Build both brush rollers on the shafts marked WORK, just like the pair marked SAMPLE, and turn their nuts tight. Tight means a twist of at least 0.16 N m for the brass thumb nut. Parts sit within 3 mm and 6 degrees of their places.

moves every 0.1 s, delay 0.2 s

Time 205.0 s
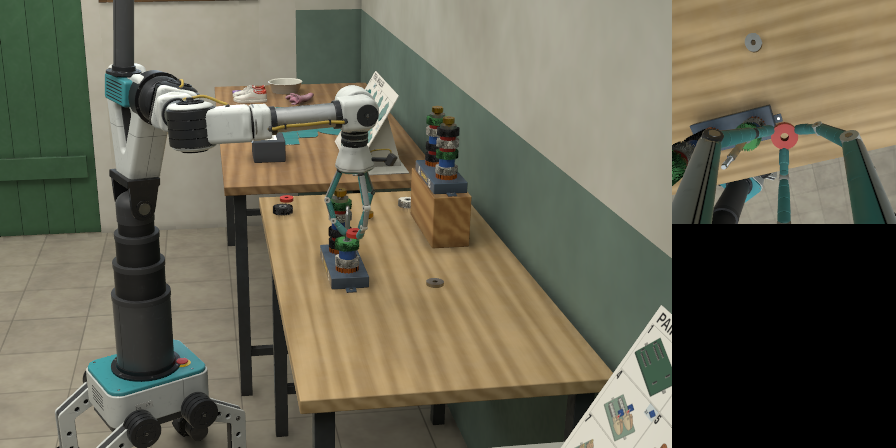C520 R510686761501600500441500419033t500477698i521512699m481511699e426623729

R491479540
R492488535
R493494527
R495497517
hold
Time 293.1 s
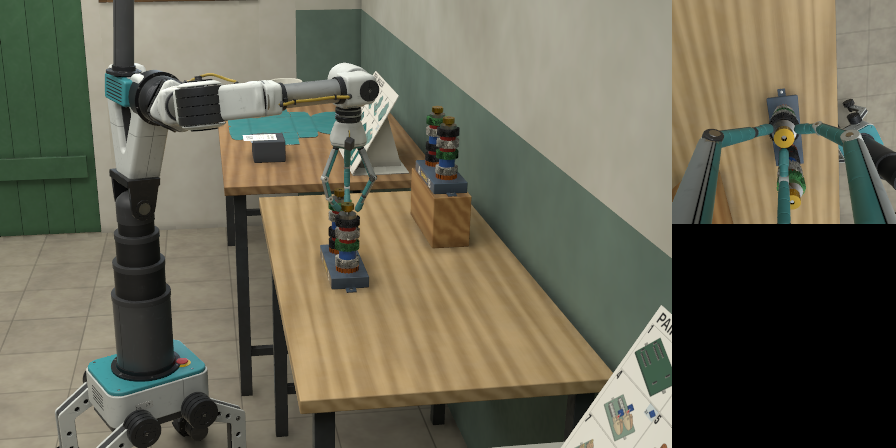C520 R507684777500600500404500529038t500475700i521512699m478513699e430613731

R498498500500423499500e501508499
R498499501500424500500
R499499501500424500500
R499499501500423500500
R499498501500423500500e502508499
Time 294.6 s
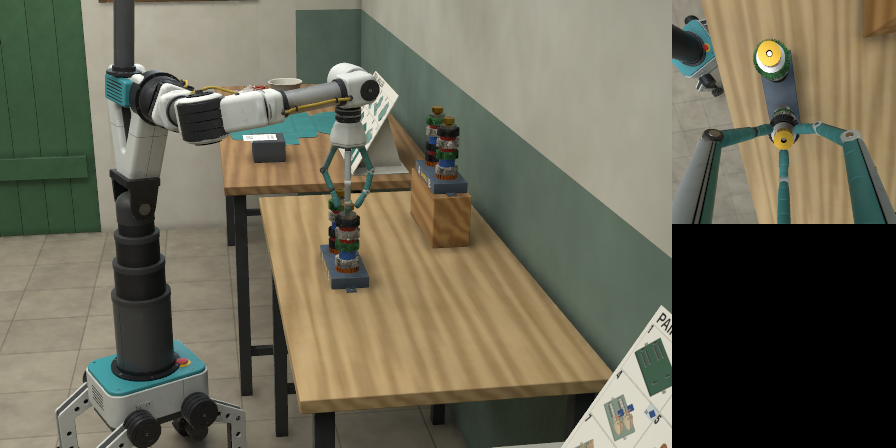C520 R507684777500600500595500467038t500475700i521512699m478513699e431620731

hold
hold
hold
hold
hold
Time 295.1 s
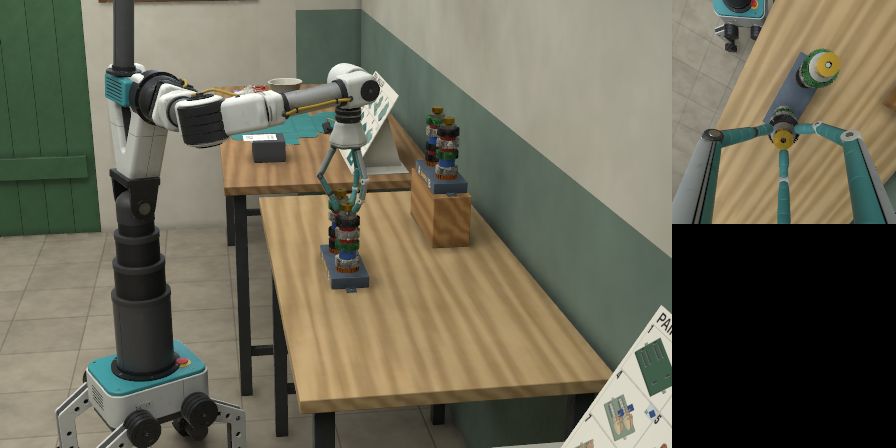C520 R507684777500600500599500514038t500475700i521512699m478513699e431621730

Rt500503500i499499501m502499501
Rt500505500i494497501m507496501
Rt500505500i496498500m509495500
Rt500505500i495497500m506497500
Rt500502500i499499500m503499499
R498498501t500506498i492495497m510494496
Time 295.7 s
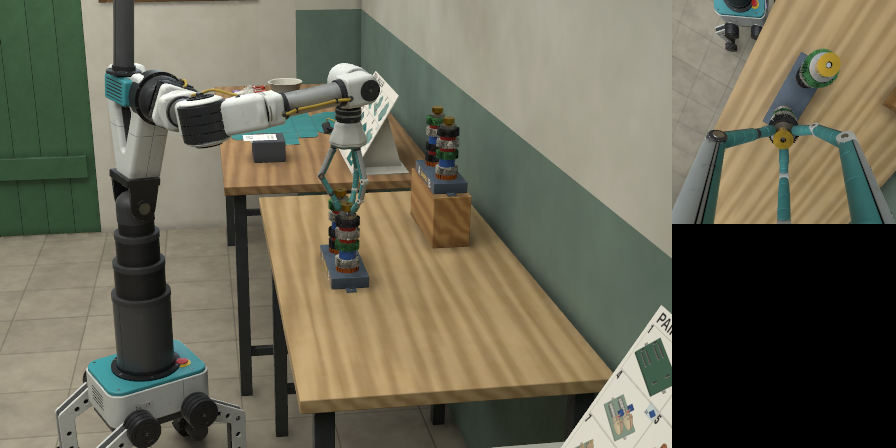C520 R507684777500600500599500514026t500480700i516509700m483510701e431621730

Rt500511496i486492494m517490493
Rt500511496i486492495
R498498501500503500500m516490494
R498498501500524500500m515489494
R498498501500547500500e499498500
R498498501500567499500
R498498501500576499500e499498500
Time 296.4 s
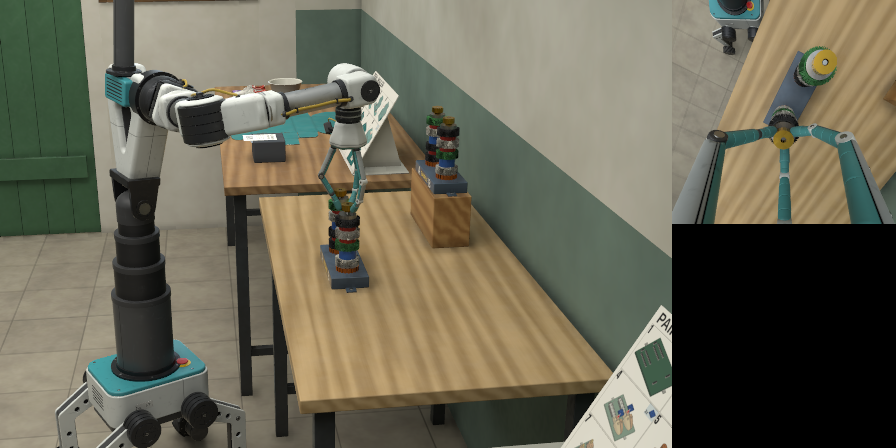C520 R507684777500600500600500495024t500482699i515509699m484510700e431620730

R498498501500579500500
R498498501500580500500t500511497i485492495m516487494
R498498501501581500500t500513496i483491494m518486493
R498498501500581500500t500514495i481489492m520485491e498496500
R498498501500581499500t500515495i480488492m521484491
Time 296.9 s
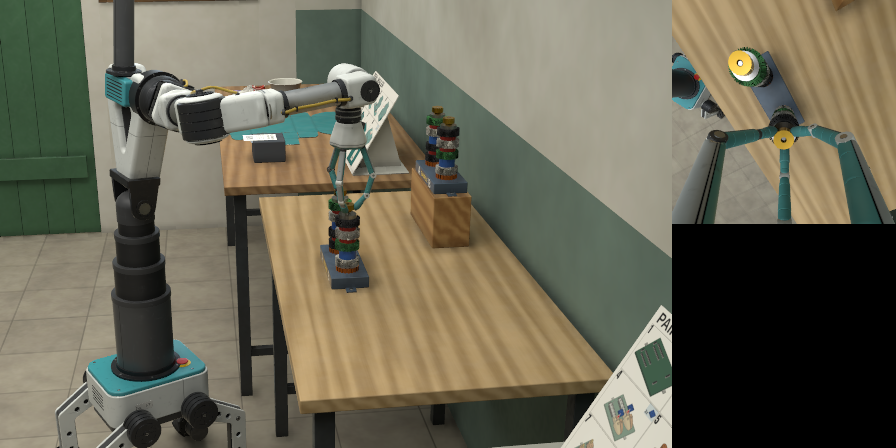C520 R507684777500600500546500411023t500482699i515509699m484510700e431618731

R498498502500581500500
R498498502500581500500e499496500
R498498502500581500500
R498498502500581500500
R498498502500581499500e499495501
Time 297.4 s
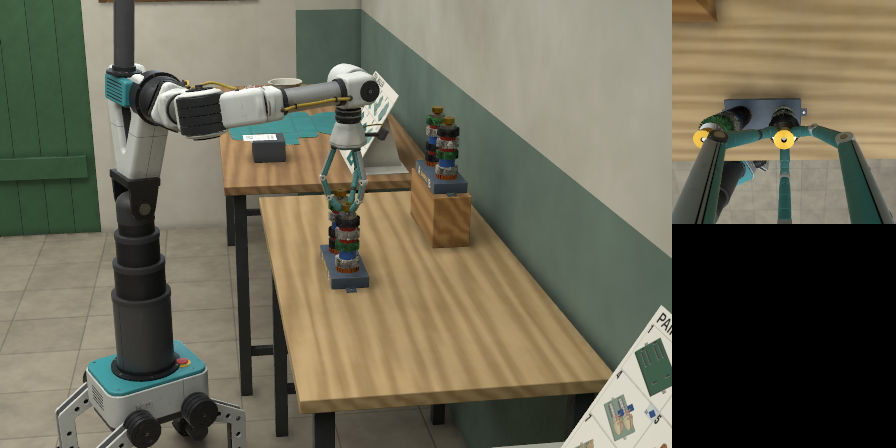C520 R507684776500600500442500418023t500482699i515509699m485510700e430616731

R498498502500581499500
R499498502500581499500
R499498502500581500500e500494501
R499498502500581500500i479490491m519484491
R499498501500581500500
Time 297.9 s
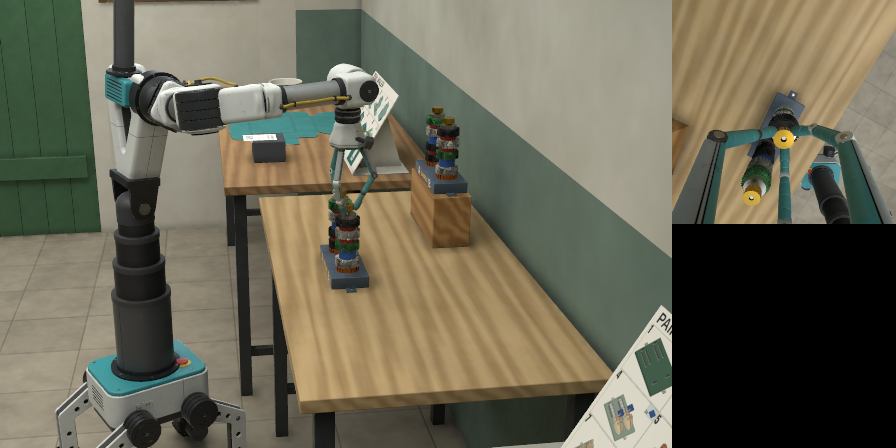C520 R507684777500600500401500513023t500482699i515508699m485510699e430614731

R499498501500581499500e498493501
R499498501500581499500
R499498501500581499500
R499498501500581500500e499492502
R499498501500581500500
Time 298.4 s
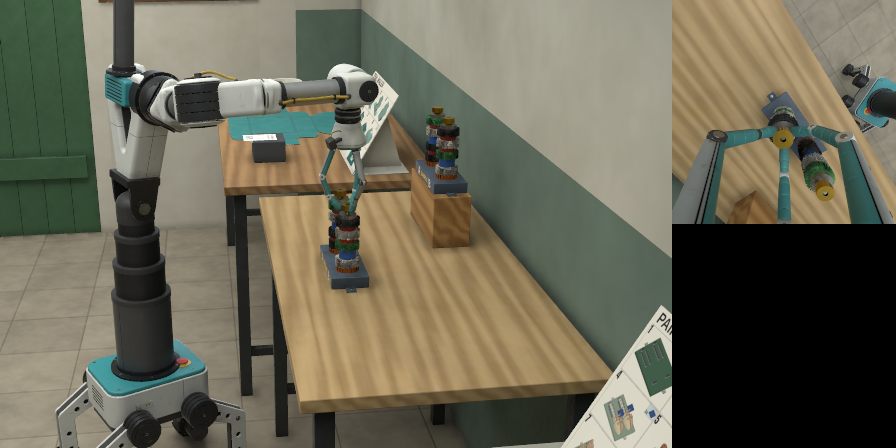C520 R507684777500600500466500594023t500481699i514509699m485509699e429610732

R499498501501581500500
R499498500500577500500e499491502
R499497500500557499500i481490493m519484491
hold
R499498500500514500500t500511497i488493496m513488495
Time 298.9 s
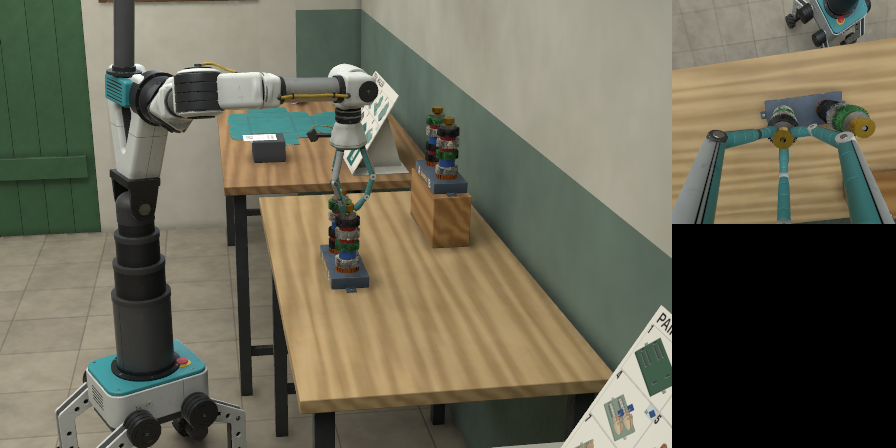C520 R507684777500600500563500577023t500481699i514509698m484509699e429606733

hold
Rm514488494
R498498501t500511497i487493495
hold
Rt500508498i490495497m510491496
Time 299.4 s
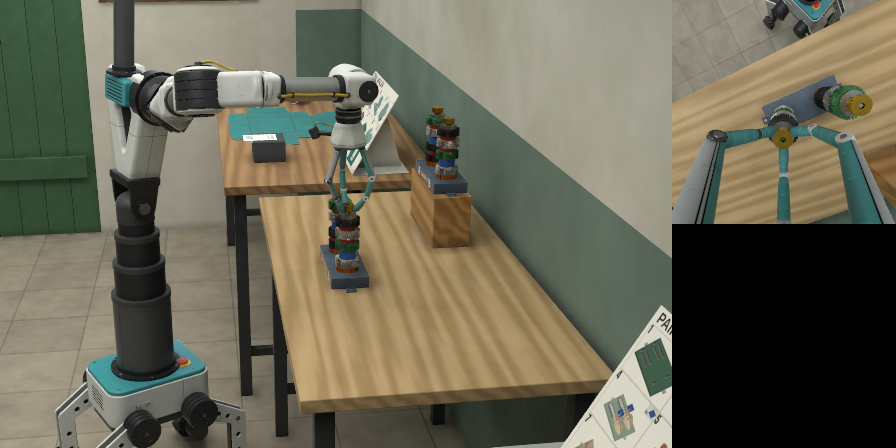C520 R507684777500600500572500569023t500481699i514509699m484509700e429606733

R498498500500497500500t500503499i497498499m504497499
R498498500500492500500t500499500i501500500m499500500
R498498500500481500500t500499500i501501500m499500500
R499498500500468500500t500498500i502501500m499501500
R499498501500452500500t500498500i502500500m499501500
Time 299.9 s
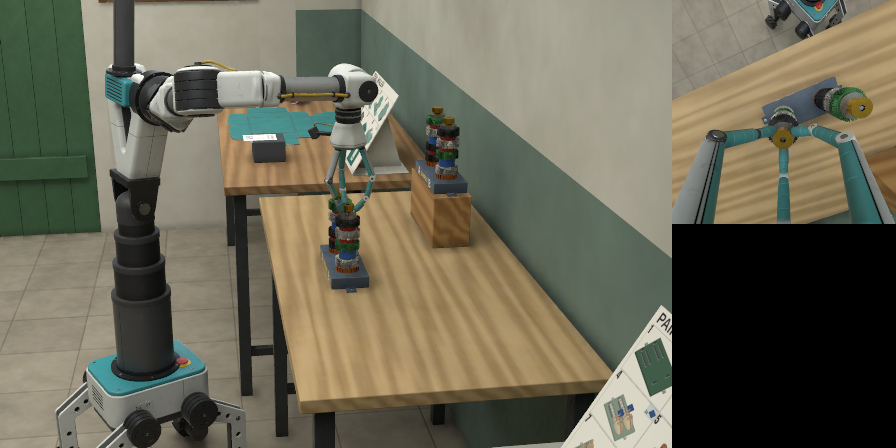C520 R507684777500600500567500574027t500480699i516510699m482510700e429606733

R499499501500439500500t500496500i505502500m496503500e502512497
R498499501500430500500
R498499501500426500500m498502499
R498498500500424500500e502512497
R498498500500423500500i501500500
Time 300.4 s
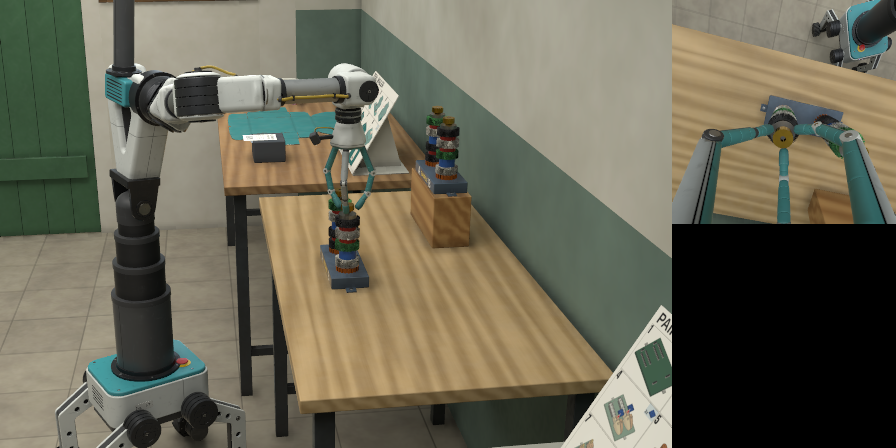C520 R507684777500600500495500600037t500475699i521512699m478513700e429609732

R499498500500423500500
R499499501500423499500
R499499501500424499500e501510498
R498499501500424499500
R498498500500424500500
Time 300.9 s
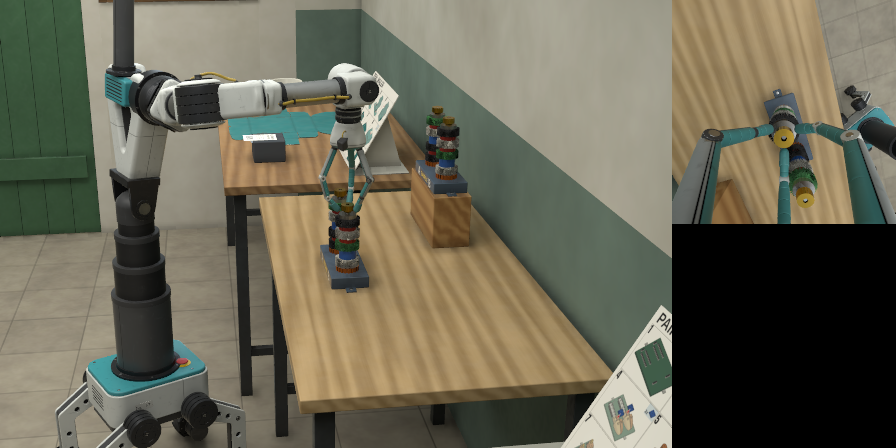C520 R507684777500600500412500547037t500475699i522512699m478513699e430612731

R499498501500423500500
R499498501499423500500e503509499
R499499501500423500500
R498499500500423500500
R498499500500423500500
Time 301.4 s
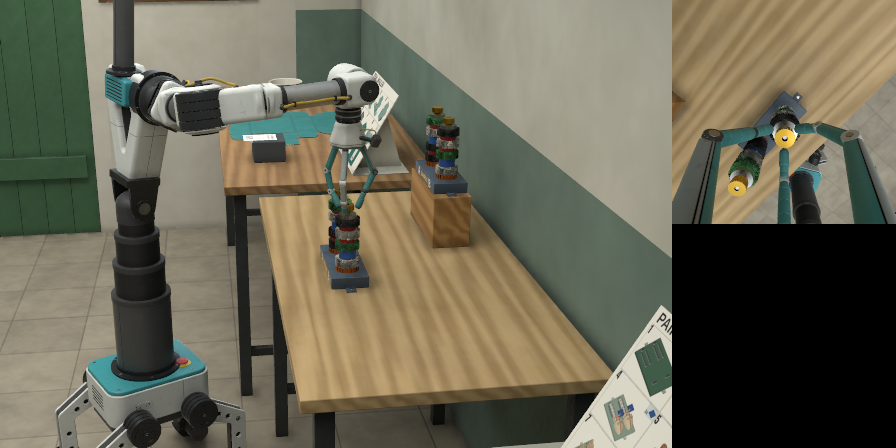C520 R507684777500600500414500448037t500475699i522512699m478513699e430616731

R499498500500424499500e501507499
R499498501500424499500
R499498501500424500500
R498499500500423500500e501507499
R498499500500423500500
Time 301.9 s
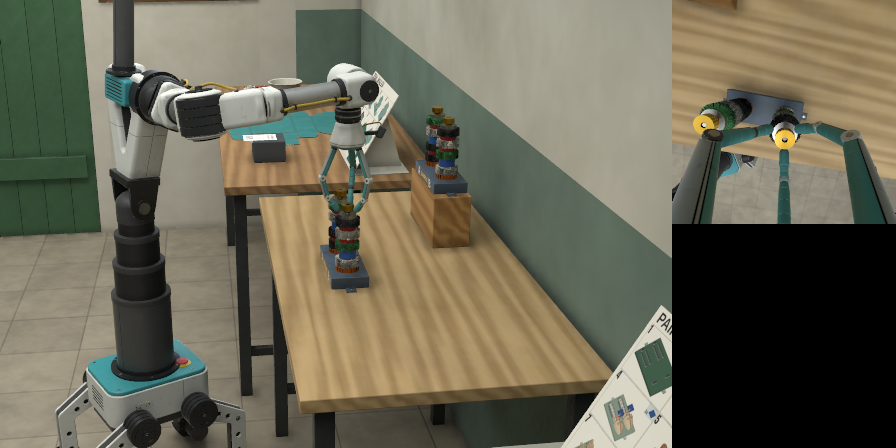C520 R507684777500600500500500400037t500475699i522512699m478513699e430618731

R499498500500423500500
R499498501500423500500
R499498501500423500500e502506500
R498499501500424500500
R498499500500427500500
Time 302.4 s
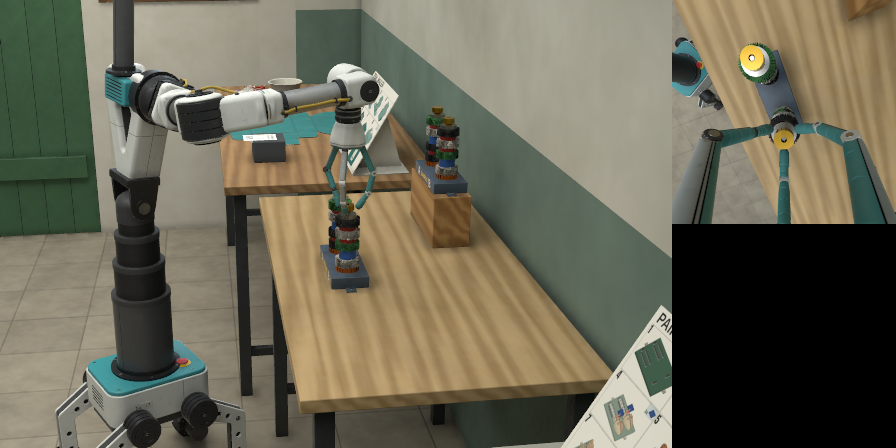C520 R507684777500600500586500449037t500475699i522512699m478513699e431619730

R498499501500446500500
hold
hold
hold
hold
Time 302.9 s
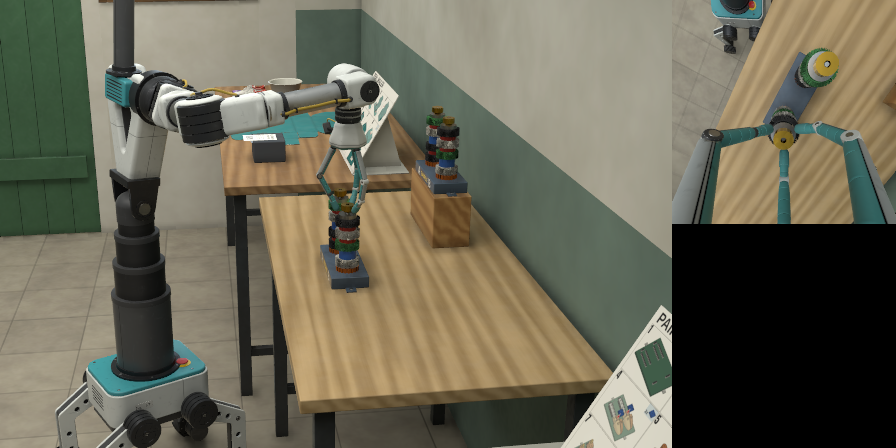C520 R507684777500600500599500514037t500475699i522512699m478513699e431620730

hold
Rt500502500i498499500m502499500
Rt500508500i493496500m507496500
Rt500501500i498499500m502499500
Rt500506498i491495497m509495497
Rt500511496i485492494m515491494
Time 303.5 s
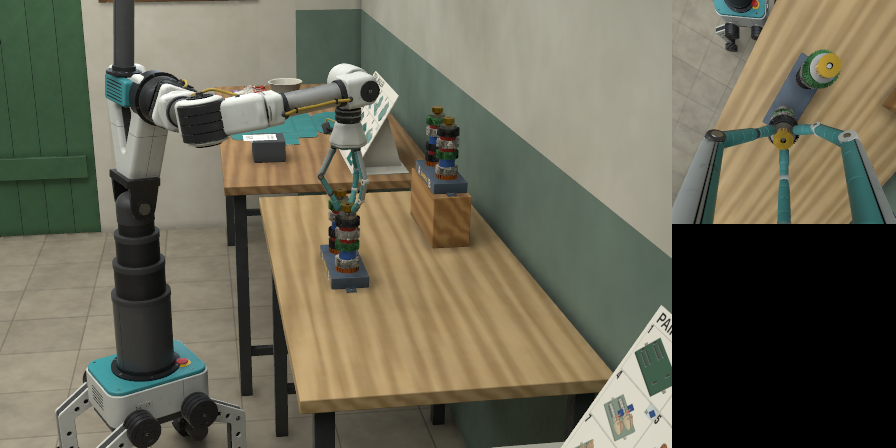C520 R507684777500600500599500515028t500480699i517510699m482511699e431620730

Rt500516495i481489493m520488493
R498498500500504500500t500510498i488493496m514492496
R498498500500524500500t500509498m513492496e500501500
R498498500500547500500
R499498501500567500500m512490495
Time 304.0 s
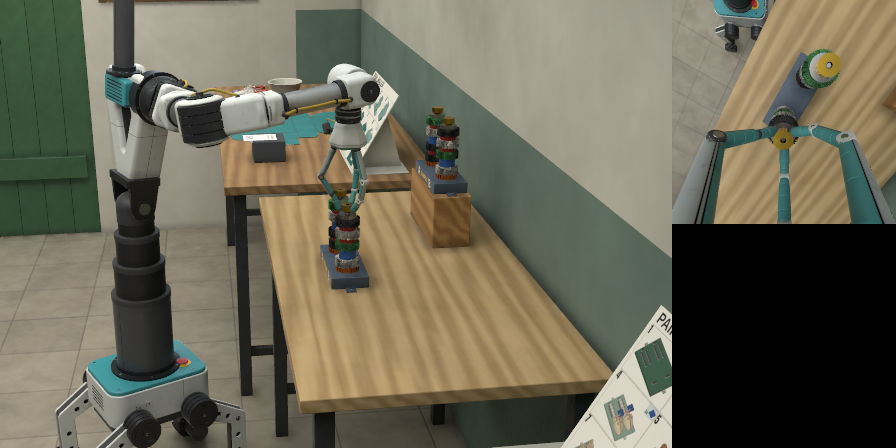C520 R507684777500600500600500509023t500482698i515509698m484511699e431620730

R499498501500576500500e500498500
R498498501500579500500
R498498501500580500500t500510497i486493495m513489495
R498498501500581500500t500511497i484492495m515488494e498495500
R498498501500581500500t500513496i482490493m517486493
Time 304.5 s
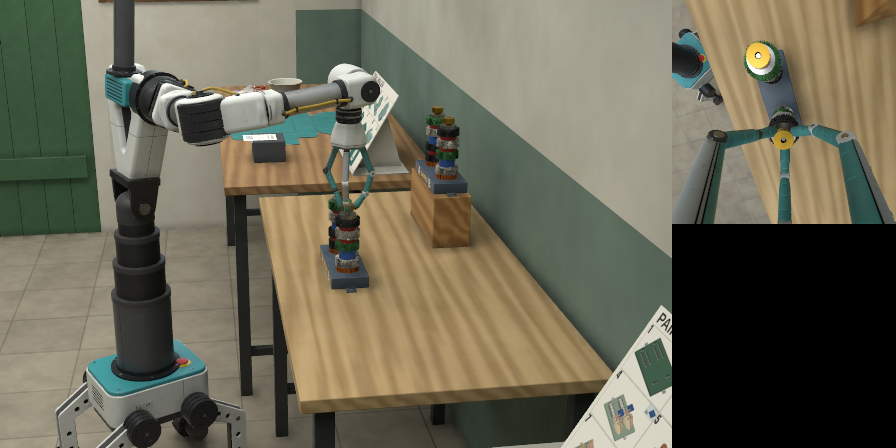C520 R507684777500600500564500423023t500482698i515509698m484511699e431619731

R498498501500581500500t500513496i481489493m518486493e499497500
R498498501500581500500
R498498501500581500500
R498498502500581500500e499495501
R498498502500581500500i480490493m517485493
